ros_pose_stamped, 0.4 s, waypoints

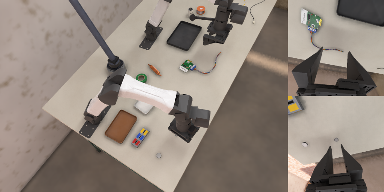R 446 -199 859, 9 -2 -100, 19 98 0, 29. L 396 295 926, 0 -2 -100, 4 100 -2, 75. Camera 576 -534 1763, -32 40 -86, 87 48 -10
right_pose: {position: {x: 0.4455, y: -0.1991, z: 0.8592}, orientation: {x: 0.096, y: 0.994, z: -0.004, w: 0.045}}
right_gripper: {position: 0.0290}
left_pose: {position: {x: 0.3962, y: 0.2953, z: 0.9257}, orientation: {x: -0.019, y: -1.000, z: 0.008, w: 0.000}}
left_gripper: {position: 0.0750}

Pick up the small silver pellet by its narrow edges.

right_pose: {position: {x: 0.4545, y: -0.1980, z: 0.8123}, orientation: {x: 0.097, y: 0.994, z: -0.005, w: 0.041}}
